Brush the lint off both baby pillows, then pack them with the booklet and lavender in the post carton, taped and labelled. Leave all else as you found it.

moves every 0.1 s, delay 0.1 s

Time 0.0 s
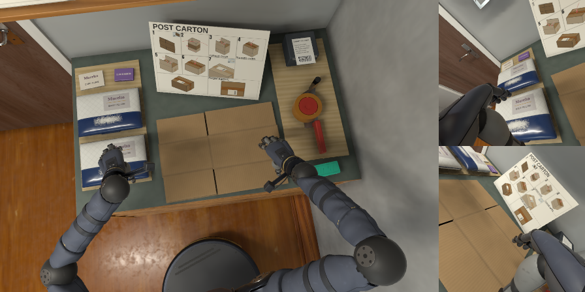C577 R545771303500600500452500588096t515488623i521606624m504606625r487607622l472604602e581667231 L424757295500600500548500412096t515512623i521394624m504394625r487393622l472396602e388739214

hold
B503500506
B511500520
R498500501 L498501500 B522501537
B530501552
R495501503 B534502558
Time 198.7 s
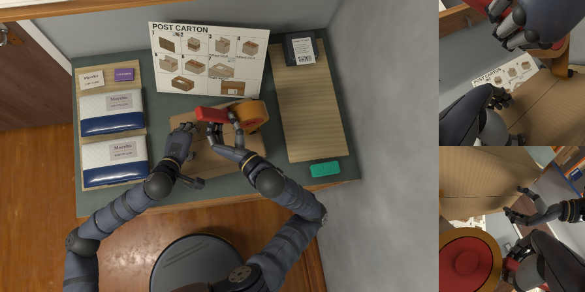C577 R504706318485495599417554490017t515528624i520560625m504562625r487563621l472562609e574755255 L483742309527589536491539409050t515483624i521419625m504416625r488413622l473411609e401740234

R499501500 L522498478540489504500t499511502i500496501m500500501r500507500l500504500e514504502
R497501500 L522502479539489505500t499516502i500493500r500504500l499502500e529515501
R494501499 L522507481538488505500i500499500l499501500e537525497
R490501497 L518509484531491503500t500498500i500501500r500503500l500504500e533531492
R484502496 L510508491516495502500t501495500i500504500m500502500e518525491
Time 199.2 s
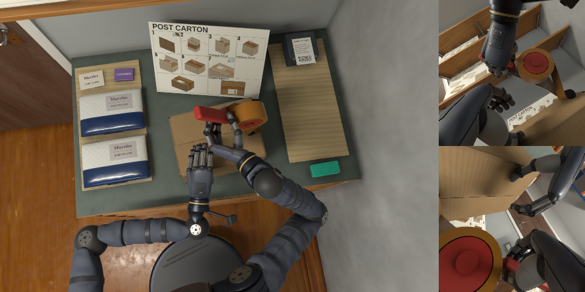C577 R503706317485495599417554490017t515528624i520560625m505562625r487563622l472562609e574753256 L494739299506541591500591459048t515483624i521420625m504420625r487419622l472415609e410743234

R477502495 L502508498t503491498i500509499m500505499r500505500l500507500e507517493
R472501494 L499507502t503488498i500512499m500507499e502512495
R467502493500500501500 L499506503t503490498i500510499m500507499r500505500l500505500e501511495
R460505491501500498500e472494527 L499505502t502493499i500507499m500506500r500504500e501511495
R453508489501499495500e459497531 L499503501i500505499m500505499r500506500l500505500e501510495
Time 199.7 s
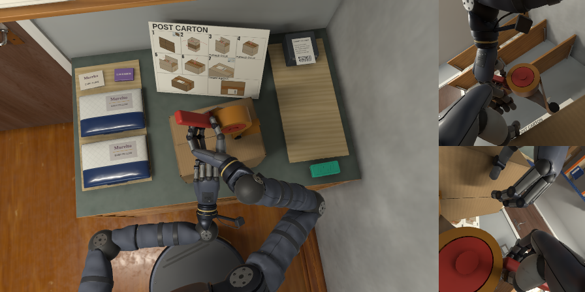C577 R490707314486495599417555491017t515528624i520559625m505562625r487563622l472562609e570749263 L496741296502528596499596472021t515465622i521432624m504426624r487425622l472423609e415752231

R448511487501499492500e449500532 L498503500t499514503i500497501m500502501r500504500e501510495
R446515487502500491500e443501528 L498503500t499512504i500499502m500503501r500505500l500504500e501509495
R447517487503500490500i500493498e442501523 L499505500t499510503i500496501m500500501l500504500e501510494
R457515489502499491500i500494498e458495516 Lt499504501i500501500e500509495
R478508494e490484509 Lt499510502m500502500
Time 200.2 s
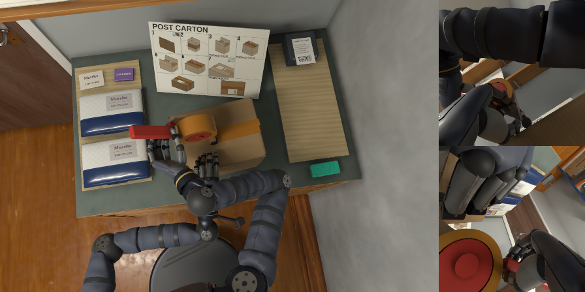C577 R463713308485492599428569494017t514528625i520559625m505562625r487564622l472563609e542747280 L496742296501527596500596473017t516464623i521432626m504432625r488432622l472429609e416757228

Re513476504 Lt498513502
Rt510534486e521473502 Lt497516502
Re521473501 Lt497517502
Re519473500 Lt498514503m500501500r500501500l500501500
R487508498500500497500e497482506 L498507502t499506502r500503500l500503500
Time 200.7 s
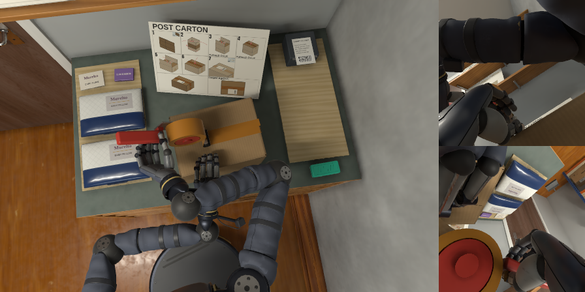C577 R457714306484492598432573495017t514528624i520559625m505562625r487564622l472564609e544734283 L496742296502527596500596473016t516465623i521433625m504434625r488433622l472431609e416758227

R467517493502500490500 L499508501t500499500i500503500m500502500r500505500l500504500
R454524490503500486500e444498513 L498508501t501492498i500507499m500504499
R453527489503499485500e447487509 Lt502489496i500510498m500506498r500502500
R460527490504499484500l498494499e455477506 L499505502t501494498i500507498
R467526491504500485500e458480502 Lt498515504i500498501m500500501e500506496
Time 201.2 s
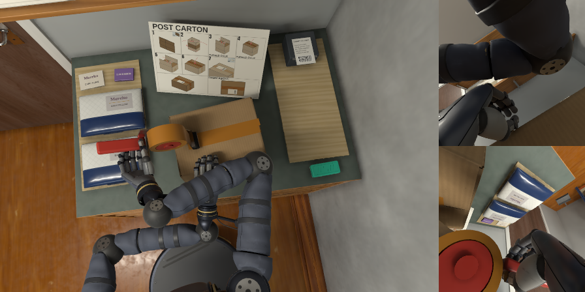C577 R440724302482491598450586499018t514528625i521559625m505562625r487564622l472564609e526726288 L496744296502528596500596472001t517455620i521440624m504438624r488437622l472435609e416759227

R472526492503500485500e461484499 L500502500t498520506
R475527494503500485500t511534486e466486497 L499503500t498523506e501509494
R483520497502500490500e477490497 Lt498522504e501511493
R494509499500500497500 L500507501t498522503e501511493
R500502500499499501500 L500508502t497524503e501509493
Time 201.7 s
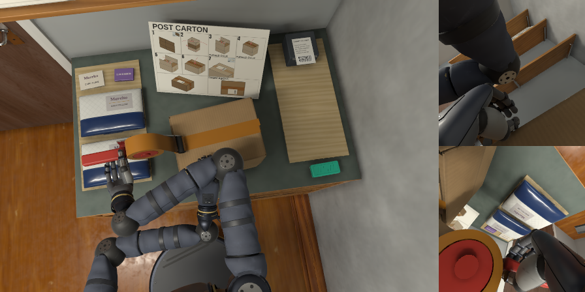C577 R426737298479489597478597507018t515528625i521559625m505562625r487564622l472564609e505716288 L496743295502527596500596473006t517460623i521438625m504438625r488437622l472435609e416762225

L500510502t497525503e501510493
Lt498527503e500508494
Lt498528503
Lt498529503
Lt497530503
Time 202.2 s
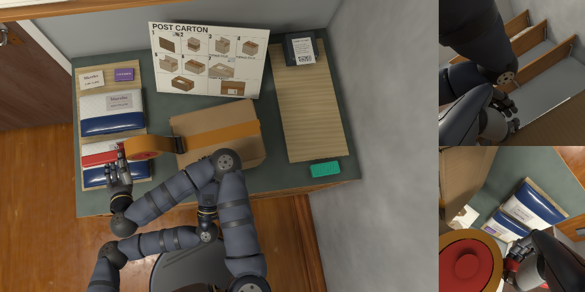C577 R426737297478489597480598507018t515528625i521559625m505562625r487564622l472564609e505716288 L496743295502527596500596473009t516462623i521438625m504438625r488437622l472435609e417766222

Lt497532503
Lt497533502
Lt497533502
Lt498534501
R500501503i500495498
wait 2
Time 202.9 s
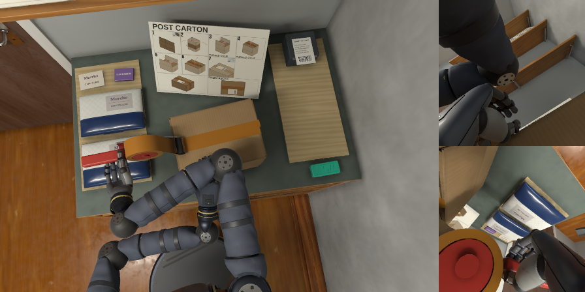C577 R426737297478489597479598507018t515528625i521559625m505562625r487564622l472564609e505716288 L497743295502527596500596473012t515465623i521438625m504438625r488437622l472435609e417766223

Rt511535485
Lt498531501
Ri500495499
Rt511534486 Lt498531502
hold
Rt511535485
hold
Lt498530501
Lt498529501
hold
hold
hold
hold
Rt512535485
Lt498530502
hold
hold
Lt497529502
hold
hold
hold
hold
hold
Lt498529502
hold
hold
hold
Rl498493499 Lt498528502
hold
hold
hold
hold
hold
hold
Rl499493499
hold
hold
Rl498494499 Lt498528502
Lt498528503
hold
Lt498528503
Lt498527502
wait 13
Rl498493498
hold
hold
R499505502500499500500
R496510500501498496500
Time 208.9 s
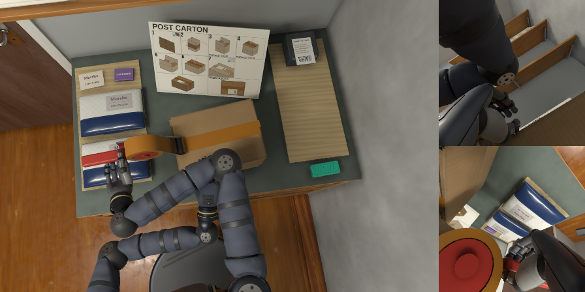C577 R426737297478489597480598507018t516528625i521559625m505562625r487564622l472563610e505716288 L497743295502527596500596473010t516463622i521438625m504438625r488437622l472435609e417766222

R494513499501497494500
R494514499501497494500
R494515499501499492500
R494517499500501488500
R493517499500503484500i499494498
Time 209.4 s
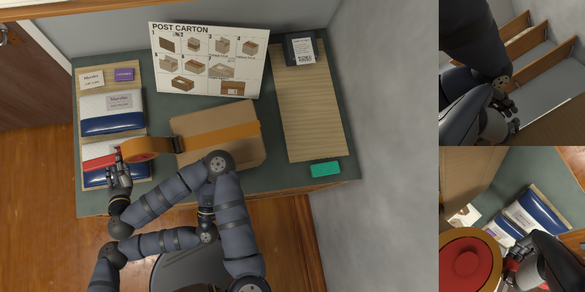C577 R423743296473488596495599510017t517529625i521560625m505562625r487564622l473563609e500716287 L496743294502527596501596473008t516461622i521438625m504438625r488437622l472435609e417766222

R493516499500504482500
R495516500500504483500i499492497
R498517500500504485500t508532485i499490497m499493497e478500491
R499521499500505488500e479496491
R500523500500505491500t506531486e481495492
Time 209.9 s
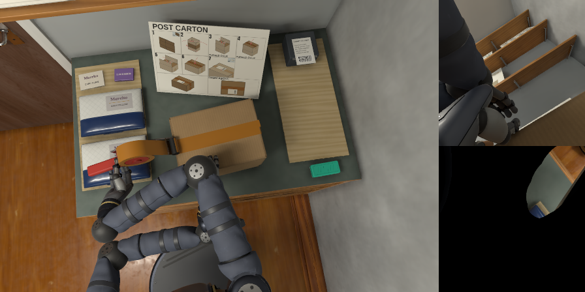C577 R420752294477495597529595511017t519531624i521563626m504563625r487562621l472561609e487717282 L496743295502527596500596473009t516462622i521438625m504438625r488437622l472435609e417766222

R501524501500504494500e486498494
R503523503499502497500e492501496
R504523503499501500500
R504522503t506531486m501493497l500494499
R503522503 Lt496528503
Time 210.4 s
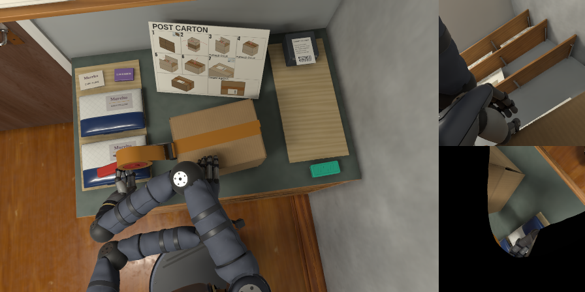C577 R421764294482497598542590511017t517530624i520561625m503562625r487563622l471563609e479716279 L496743295502527596500596473010t517463622i521438625m504438625r488437622l472435609e418766222

R503520503t508533486i500493498
R504514503l501493498
hold
hold
hold
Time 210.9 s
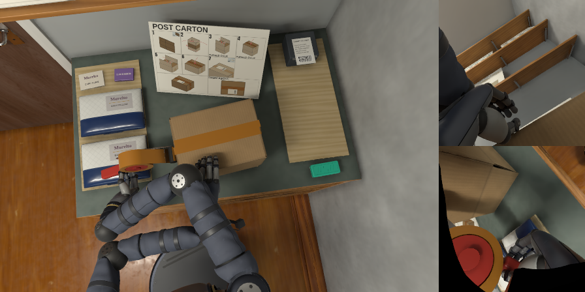C577 R420772294481497598542590511017t516529624i520561625m504562625r487564622l471563609e478721278 L496743295502527596501596473009t517462622i521438625m504438625r487437622l472435609e418766222

hold
Lt495529503
Ri500492497
R503497504499501503500l501493498
R498485503498501507500
R493472502497501511500
R490466502497501512500t507532486l502494499
R490466502497500512500i500489497
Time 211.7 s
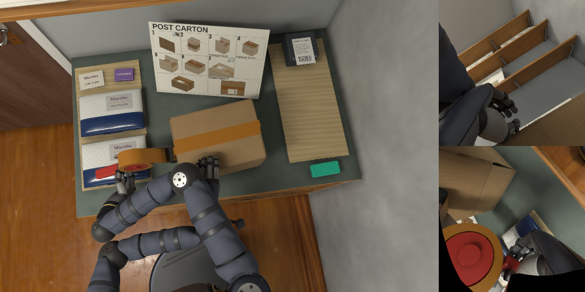C577 R418766293482498598536593509017t517531624i521562625m504562625r487563621l471561609e479719278 L497743295502527596501596473010t516463622i521438625m504438625r487437622l472435609e418766222

R492464502497500513500t500527488i500482494m501491496r501497499l501500501
R491462501498500513500t489519492i501476493l500502501
R492458500498500512500t484517493m500497499l499502501 Lt498529502
R494457500497500512500t483518492i501475493 L497512505
R497455502496500513500
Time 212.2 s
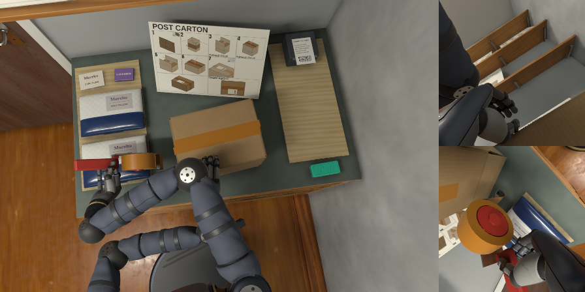C577 R413746293482499598512599503008t532541621i519570627m504558623r488558620l473558609e483710280 L497743295502527596500596472010t515463622i521438625m504438625r487437622l472435609e418766223

R499454502496500514500t482519491i501474492e514471502
R503453503497500514500e517465501 L498513504t498529503
R505453503497500515500t481519491m501494497e520472502
R509456505497500515500
R514460507497501514500t482519490i501473491 Lt497528502
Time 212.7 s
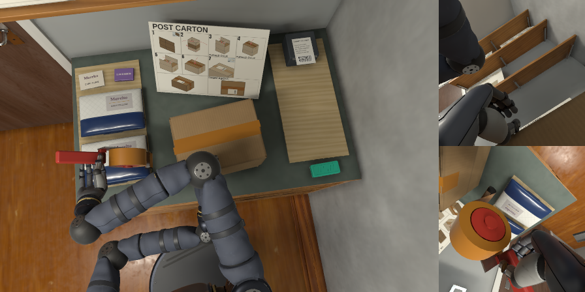C577 R413721293482501598484599496011t527540622i519570627m503562624r488558620l472559609e491696282 L497743295502527596500596473011t516464622i521438625m504438625r487437622l472435609e417766222

R520463509497501514500t482520490
R524466511497502515500 L498513505
R530470513497503515500 Lt497528503
R534475514497503514500t485522490i500477492m501490496r500498499 Lt497528503
R540479515497503514500
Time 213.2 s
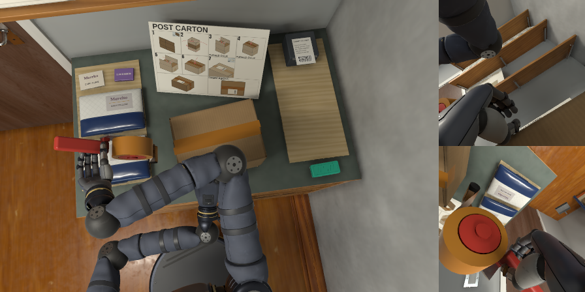C577 R425701296485502599456589491014t521536623i521568627m504563625r488559620l472559609e508692285 L497743295502528596500596472011t516464622i521438625m504438625r487437622l472435609e417766222

R544482517497504514500 Lt498527502
R547485518497504514500
R549487517498504514500i498480493
R551488517497505514500
R546489516497504513500
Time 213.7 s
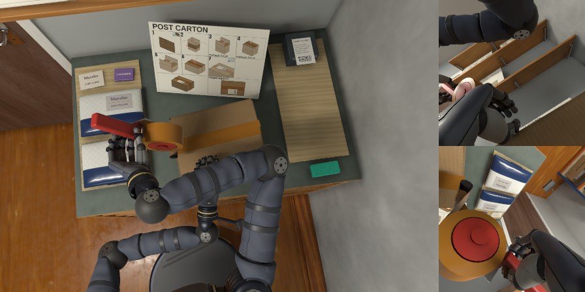C577 R449691304490504599432573490016t518534624i522566626m504563625r487560620l472559609e535698286 L497743295502528596500596472010t516463622i521438625m504438625r487437622l472435609e417766222

R527494510499502507500
R508499505
Lt499528503
hold
hold
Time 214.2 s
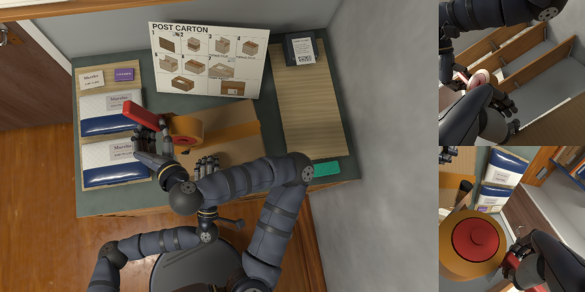C577 R462688308493505600423563492016t517534624i521566626m504563625r487560620l472559609e549702283 L497743295502528596500596472010t516463622i521438625m504438625r487437622l472435609e417766223

R501500502
R500500503
R500501504
hold
hold
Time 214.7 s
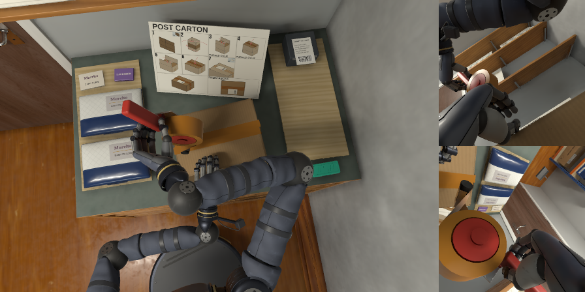C577 R462688308493505600423563492016t517534624i521566626m504563625r487560620l472559609e549702283 L497743295502528596500596472010t516464622i521438625m504438625r487437622l472435609e417766222

R500500502
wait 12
Ri499479493m501491496r501496499 Lt499528502
Re491511505
Re483522509 Lt499528503
Re479526510
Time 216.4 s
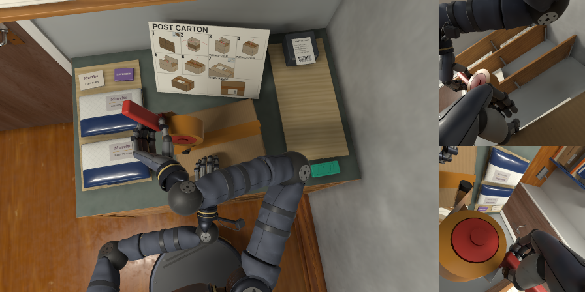C577 R462688308493505600423563492016t517534624i521566626m505563625r488560621l472559609e548704283 L497743295502528596500596472010t516463622i521438625m504438625r487437622l472435609e417766223

Re477523508
Re477523507
Re474524506 Le498505498
Re476519504
hold
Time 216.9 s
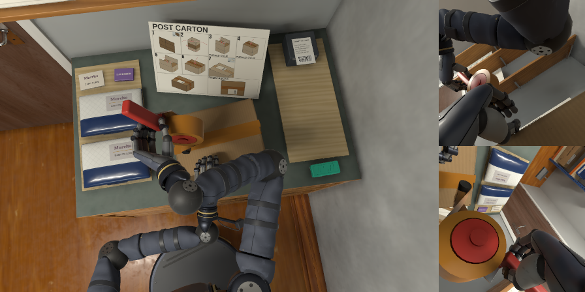C577 R462688308493505600423563491016t517534624i521566626m505563625r488560621l472559609e536718288 L496743295502528596500596472011t516464623i521438625m504438625r487437622l472435609e417766223

Lt498528502
hold
hold
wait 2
R522499508500504503500e527497495 L498511505t498529502
R544498514500508506500m500492497r501495498e551500489 L498509505
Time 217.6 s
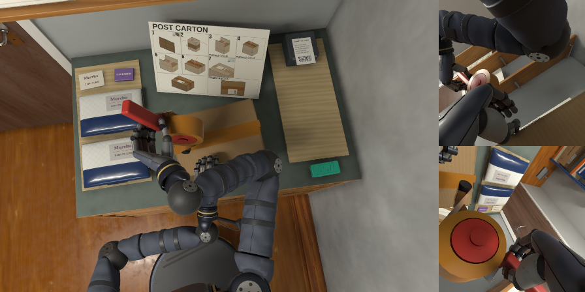C577 R462688308493505600423563492016t517534624i521566626m505563625r488560621l472559609e533720288 L497743295502528596500596472010t516464623i521438625m504438625r487437622l472435609e417766222

R556497517501509508500e555505483 L500508504
R555498516501508508500e548510480 L500507504t496527502
R552498515501508508500 L498505504t498525502
R551498514501509507500 L497505503
R552498513501509507500 L498506503t498521501
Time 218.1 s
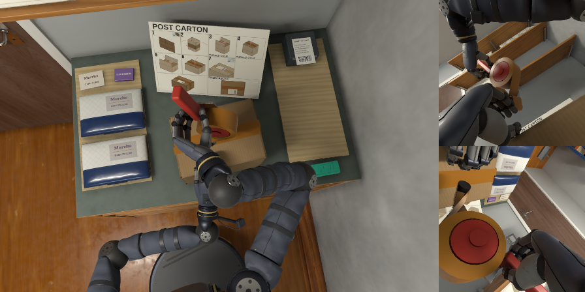C577 R489687315508503600414551505016t517533624i521566626m504563625r488560620l472559609e560724278 L497741295502528596500596472017t515470624i521438625m504438625r487437622l472435609e418765223

R552499513500509508500e544505465 Lt497518501
R546499511500508507500e538504466 Lt497517501
R538500509501507505500e534496465 Lt498515501
R534499508501506505500e523503473 Lt498514501
R536499508501506505500e505524489 Lt498513501
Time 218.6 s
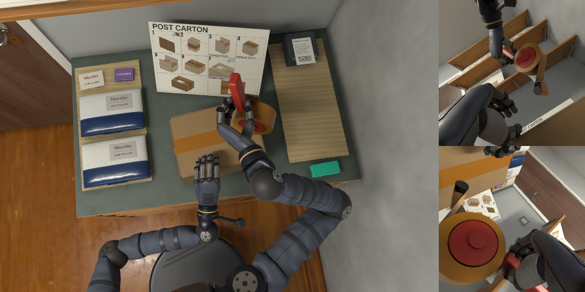C577 R516687321522504597410539519016t516533624i522565626m504563625r488560620l472559609e582724259 L497741295502528596500596472019t515472624i521438625m504438625r487437622l472435609e418765223

R541501510501507506500 Lt498512501
R545504512501509506500
R546507511501510506500 Lt498511502
R544511511501510506500i499481493l498500500 Lt498511502
R541515511501511505500 Lt498511502
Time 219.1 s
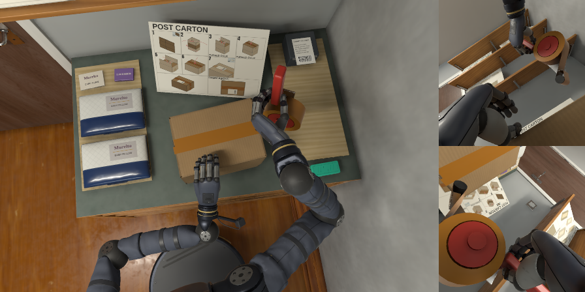C577 R539688326534505594409527532016t516532624i522564626m504563625r488560620l472559609e580742256 L497741296502528596500596472017t515470624i521438625m504438625r487437622l472435609e418765223

R537519512502511503500 Lt498510501
R533522513502511502500
R531525514502511502500l501500500
R530527513502512502500
R529527513501512502500
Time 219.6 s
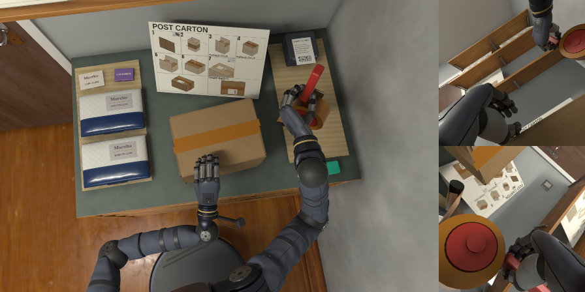C577 R560699333552505586415519550016t515532624i522564626m504562624r488560620l471559609e574758251 L497742296502528596500596472015t515468624i521438625m504438625r487437622l472435609e417765223

R528527513501511502500
R528527513502511502500e485522492
R528527513502511502500i499483494m501493498l502499499
R528527513502511502500
R528527513502511502500
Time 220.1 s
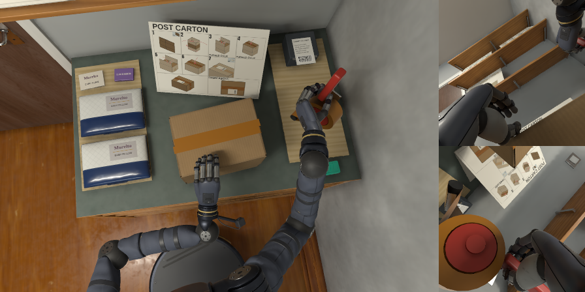C577 R577714339568505573427513567016t515532624i522564626m505562624r488561620l472560609e567770246 L497742296502528596500596472015t515468624i521438625m504438625r487437622l472435609e417765223

R528527513502511502500
R528526513501511502500
R527526513501510502500e485509502
R527526513502510502500 Lt499511501
R519520510502508501500
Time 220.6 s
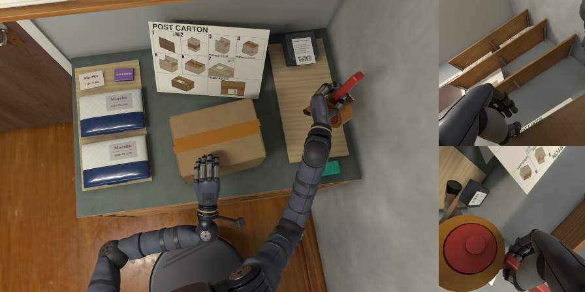C577 R594730346582506557442508581016t515532624i522563626m505562625r488561620l473560609e560777244 L497742296502528596500596472015t515468624i521438625m504438625r487437622l472435609e417765223

R507508504 Lt499511502
Rt494527489 Lt499512502
R499497500
hold
hold
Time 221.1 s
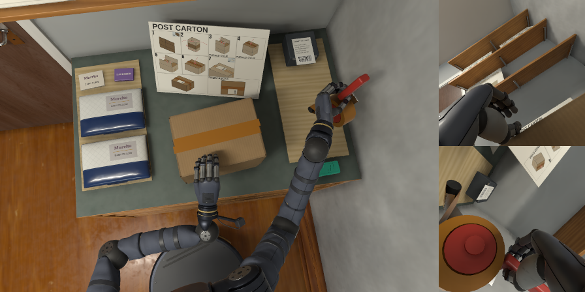C577 R599735348585506552448506585016t515531624i522563626m505562625r488560620l473560609e557778245 L496742296501528596500596472015t515468624i521438625m504438625r487437622l472435609e417765223

hold
hold
R498498498 Lt499512501
R498497498
hold
Rt495527489r500494497
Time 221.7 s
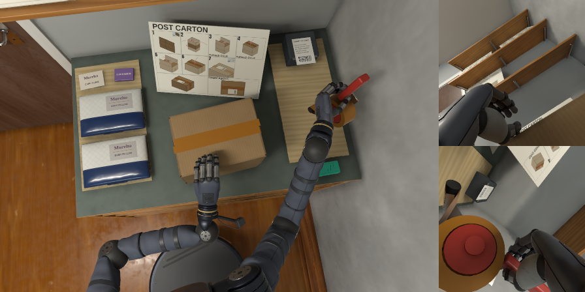C577 R599735348585506552448506585016t515531624i522563626m505562625r488560620l473560609e557778245 L496742296501528596500596472014t515468624i521438625m504438625r487437622l472435609e417765223

hold
hold
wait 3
Rt496527489i498483494r501495498
hold
hold
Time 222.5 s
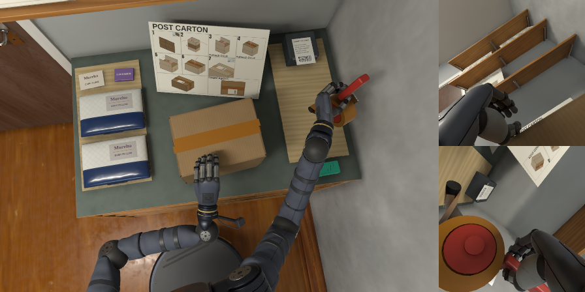C577 R599734348585506552448506585016t515531624i522563626m505562625r488560620l473559609e557778245 L496742296501528596500596472014t515467624i521438625m504438625r487437622l472435609e417765223

hold
hold
Lt498512502
hold
Rt497527489m499494498r500496498
hold
Lt499512501
hold
hold
Lt498513501
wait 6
Re508497496
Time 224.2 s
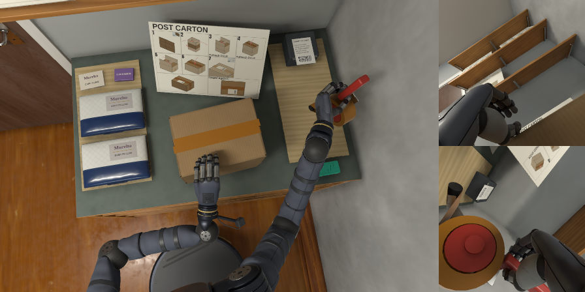C577 R599734348585506552448506585016t515531624i521563626m504562625r488560619l473559609e557778245 L496742296501528596500596472015t515468624i521438625m504438625r487437622l472435609e417765223

Rt498527489i499482493m501493497r500497499e523491489
Re534486484
Re537481483
Re535478483 Lt499513502
Re533475485
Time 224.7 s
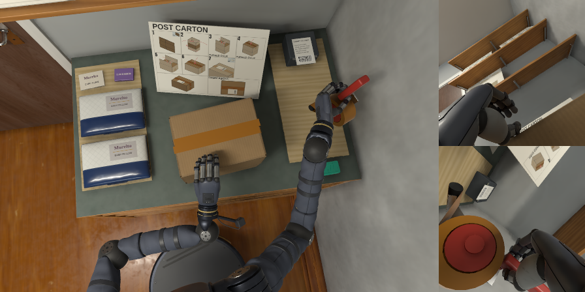C577 R599735348585506552448506585016t515531624i520563626m505562624r488560619l473559609e570773239 L497742296502528596500596472015t515468624i521438625m504438625r487437622l472435609e417766223

R499499500499500501500e531473486
Re529471488
R500499500500500500500e526470489 Lt499512501
R500499500e523469490
Re519470493
